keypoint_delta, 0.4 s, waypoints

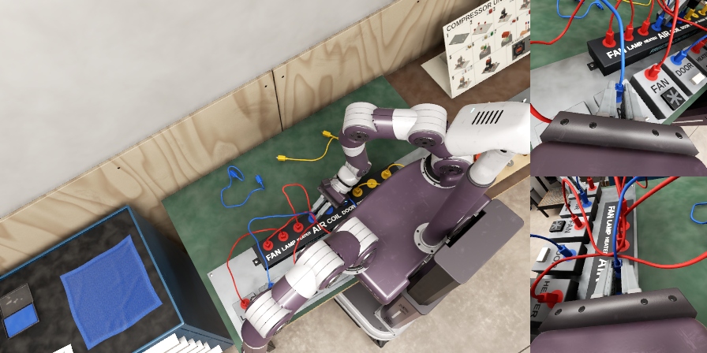R -1 1483 490, -64 57 -52, -64 -1 77, 15. L -155 1483 243, 14 58 80, 99 0 -17, 15. Base. Camera 1554, -11 91 39, 99 12 0

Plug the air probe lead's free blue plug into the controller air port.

R500502500499501504504501497 L502506501485498503514498498 B500500500
